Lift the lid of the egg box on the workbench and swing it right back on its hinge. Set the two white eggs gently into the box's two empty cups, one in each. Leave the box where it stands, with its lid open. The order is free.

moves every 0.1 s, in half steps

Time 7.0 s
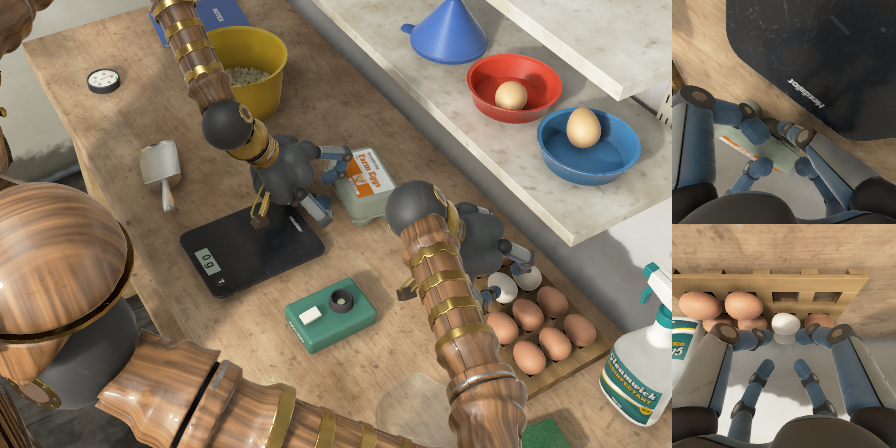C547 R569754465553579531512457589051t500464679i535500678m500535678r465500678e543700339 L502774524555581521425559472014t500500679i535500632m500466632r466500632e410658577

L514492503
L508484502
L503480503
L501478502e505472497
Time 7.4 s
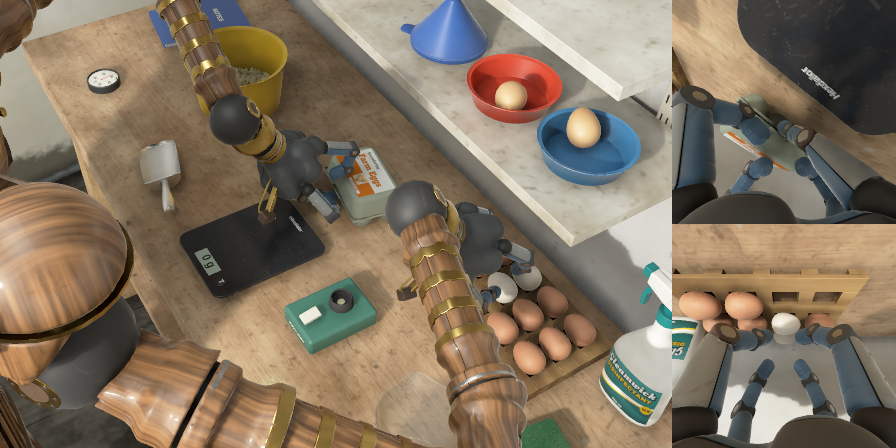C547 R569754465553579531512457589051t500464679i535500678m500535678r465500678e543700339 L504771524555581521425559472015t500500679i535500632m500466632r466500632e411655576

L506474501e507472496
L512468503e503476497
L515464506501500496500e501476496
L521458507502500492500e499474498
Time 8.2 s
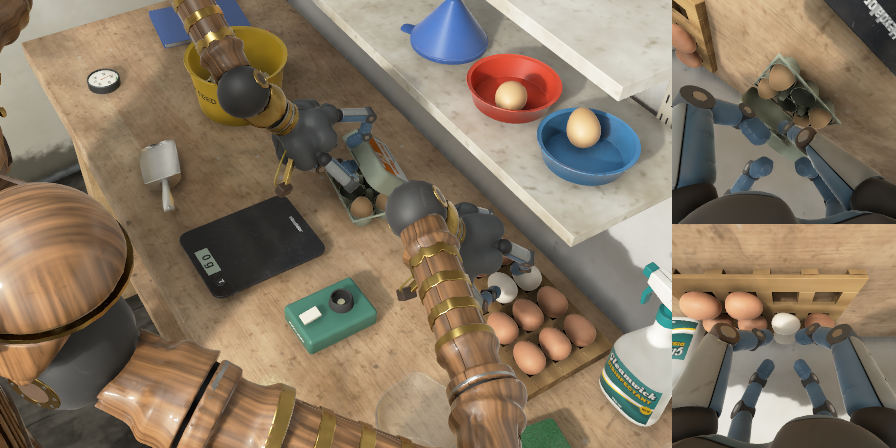C547 R569754465553579531512457589051t500464679i535500678m500535678r465500678e543700339 L514754528563574524431567474015t500500679i535500632m500466632r466500632e410645575

L553458519506502485500e509494496
L557470519506502485500e513510497
L561480522506500485500e517522498
L556486523506500485500e514530501
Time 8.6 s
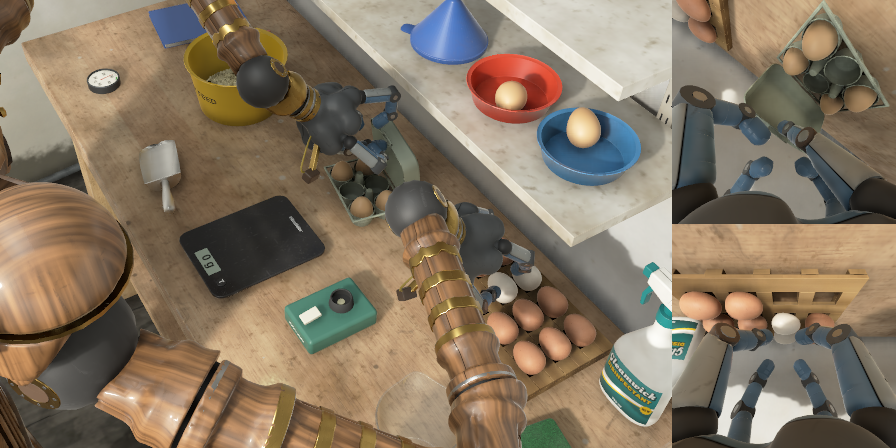C547 R569754465553579531512457589051t500464679i535500678m500535678r465500678e543700339 L527747533570566526438575477015t500500679i535500632m500466632r466500632e413645575

L544490523505500487500e510526502
L513484522504500491500e493514504
L479478518501500494500e469496509
L445464518e444474510
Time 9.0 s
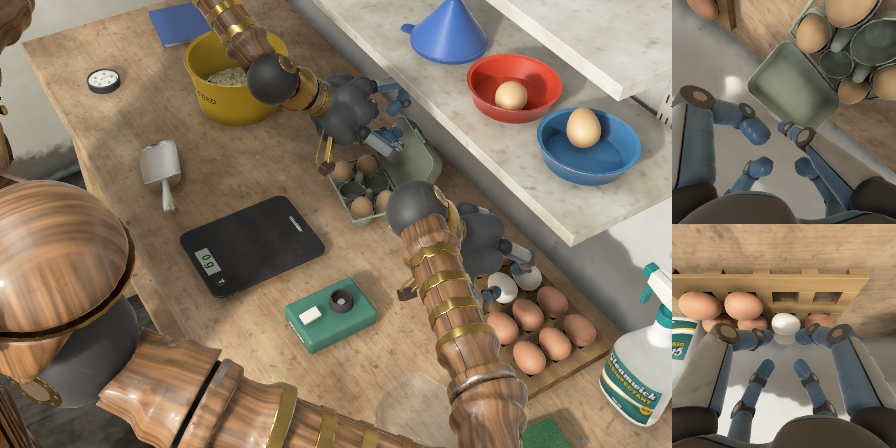C547 R569754465553579531512457589051t500464679i535500678m500535678r465500678e543700339 L532744538574561528443579479015t500500679i535500632m500466632r466500632e410647576

L421458521500500500500e426456509
L410460524499500506500e419438504
L409464528495500511500e414432498
L411468529495500513500e403456500
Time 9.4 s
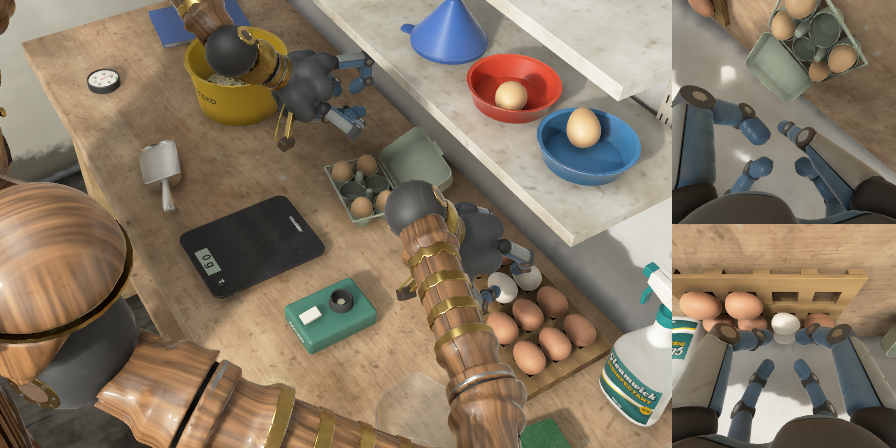C547 R569754465553579532512457589051t500464679i535500678m500535678r465500678e543700339 L513735543572564527440577478015t500500679i535500632m500466632r466500632e392634577

L420472527495500513500e401482502
L440480521495500511500e424488499
L462488514496500507500e453494497
L483494504e482500500
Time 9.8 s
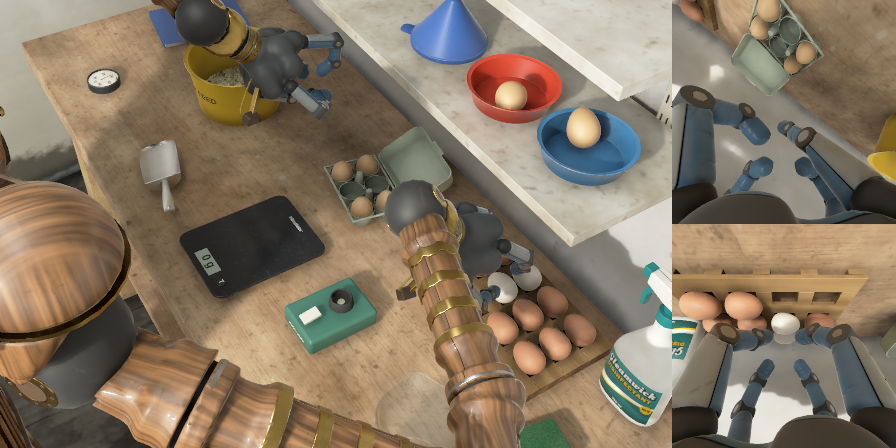C547 R569754465553579531512457589051t500464679i535500678m500535678r465500678e543700339 L500731548567570525434571475015t500500679i535500632m500466632r466500632e374631577

Le500502500
hold
hold
Le503506503
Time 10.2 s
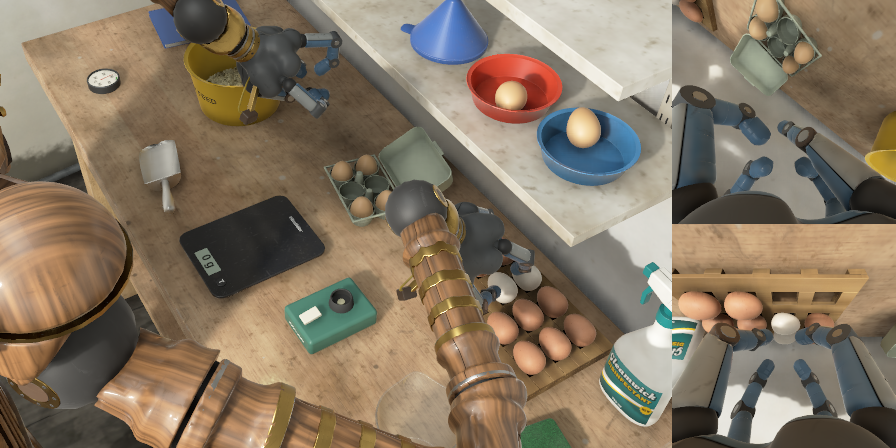C547 R569754465553579531512457589051t500464679i535500678m500535678r465500678e543700340 L500731548567570525434571475015t500500679i535500632m500466632r466500632e373631577

Le496526507
Le487546511
Le483556512
L498498500e481560512
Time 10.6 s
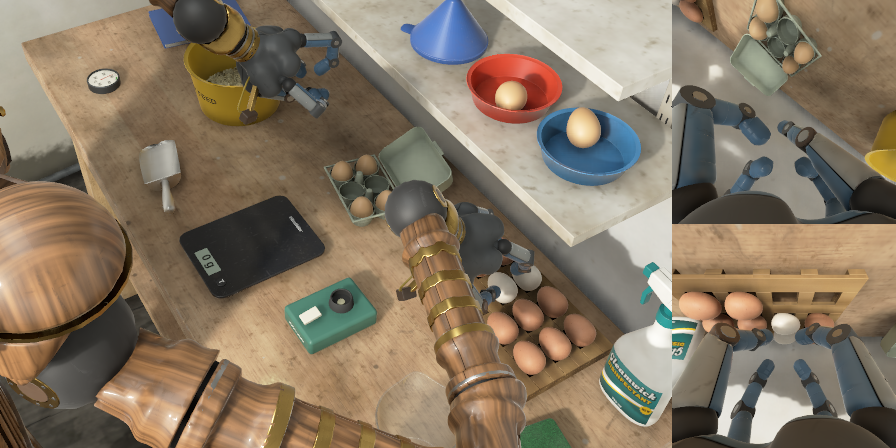C547 R569754465553579531512457589051t500464679i535500678m500535678r465500678e543700339 L499731548566571525434571475015t500500679i535500632m500466632r466500632e370639578

Le486562509
Le488562507
Le486562507
Le486566505
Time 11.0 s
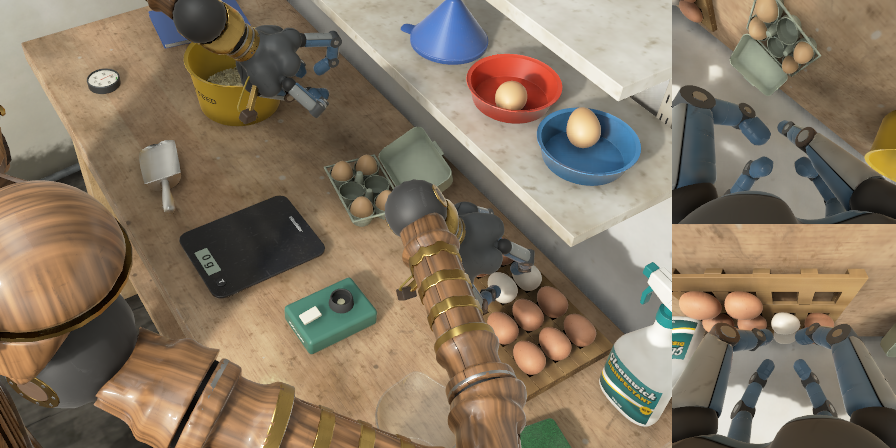C547 R569754465553579531512457589051t500464679i535500678m500535678r465500678e543700339 L499731548566571524434571475015t500500679i535500632m500466632r466500632e365651580

Le487570503
Le489570502
Le494566499
Le495568497
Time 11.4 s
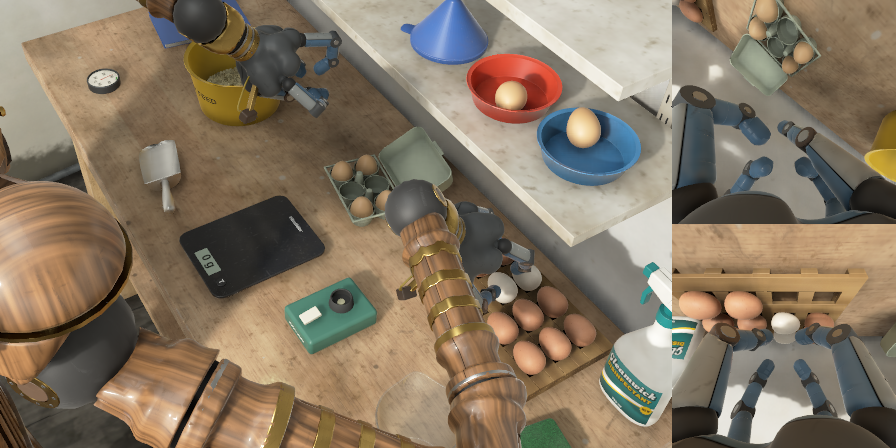C547 R569754465553579531512457589051t500464679i535500678m500535678r465500678e543700339 L499731548566571524434571475015t500500679i535500632m500466632r466500632e362665580

Le495570495
Le496570493
Le500570490
Le498570489
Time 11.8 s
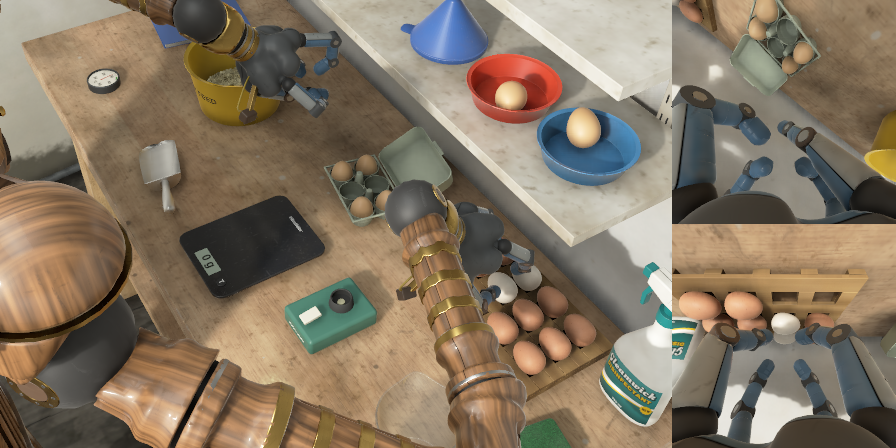C547 R569754465553579531512457589051t500464679i535500678m500535678r465500678e543700339 L499731548566571524434571475015t500500679i535500632m500466632r466500632e360680579

Le503570486
Le504570484
Le504568482
Le509568479
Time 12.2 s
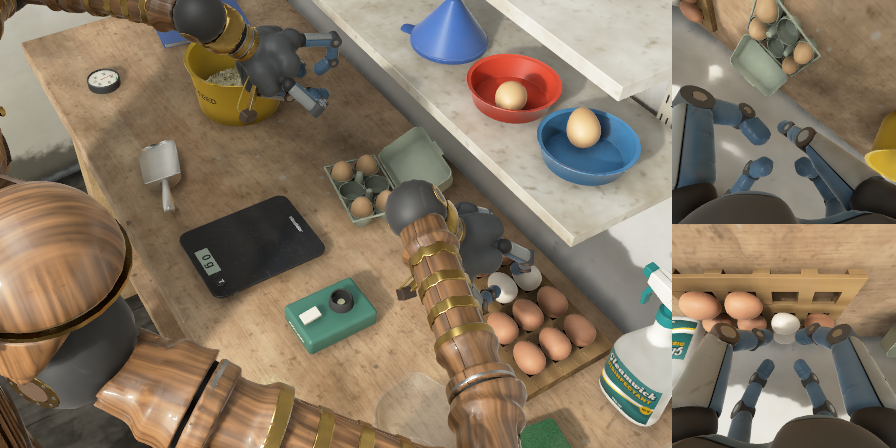C547 R569754465553579531512457589051t500464679i535500678m500535678r465500678e543700339 L499731548567571524434571475015t500500679i535500632m500466632r466500632e359695575

Le507568479
Le512566476
Le514564475
Le515564473
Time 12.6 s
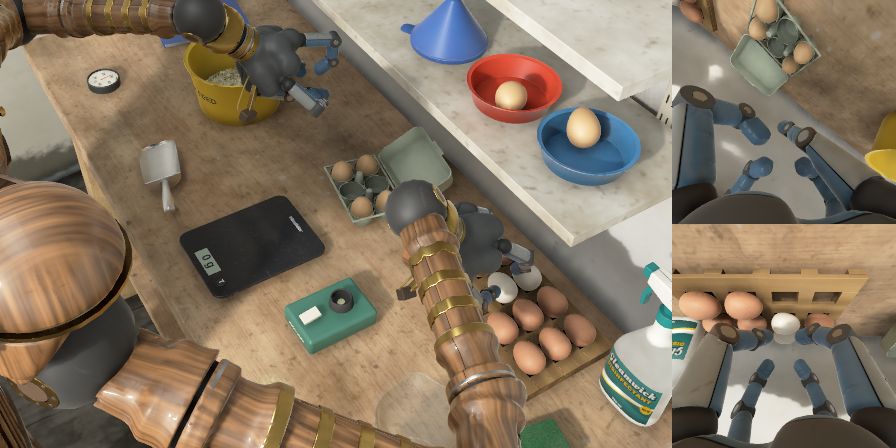C547 R569754465553579531512457589051t500464679i535500678m500535678r465500678e543700339 L499731548567571524434571475015t500500679i535500632m500466632r466500632e360709570

Le517564471
Le520562468
Le520560468
Le520556468
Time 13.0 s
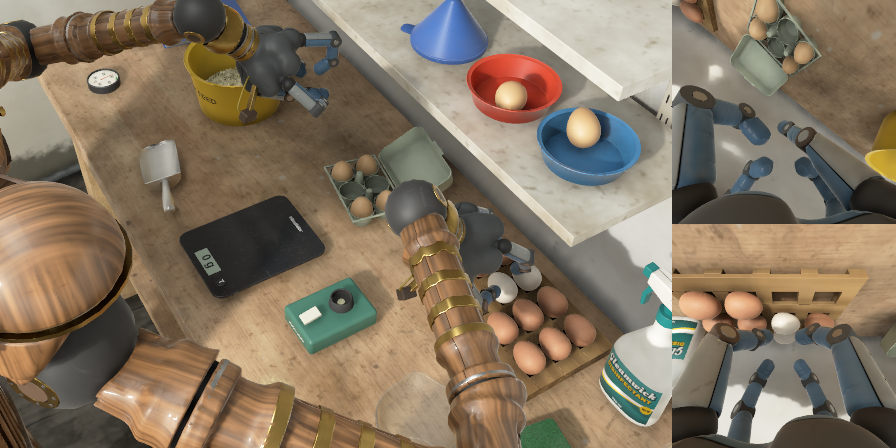C547 R569754465553579531512457589051t500464679i535500678m500535678r465500678e543700340 L499731548567571524434571475015t500500679i535500632m500466632r466500632e363723563

Le523556464
Le525554463
Le525552463
Le525548463
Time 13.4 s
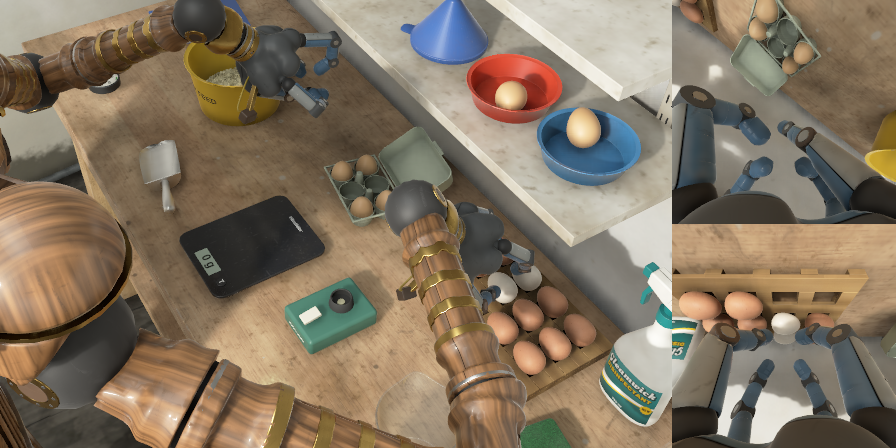C547 R569754465553579531512457589051t500464679i535500678m500535678r465500678e543700340 L499731548567570524434571475015t500500679i535500632m500466632r466500632e366735555

Le528546461
Le528546459
Le530544460
Le530540460
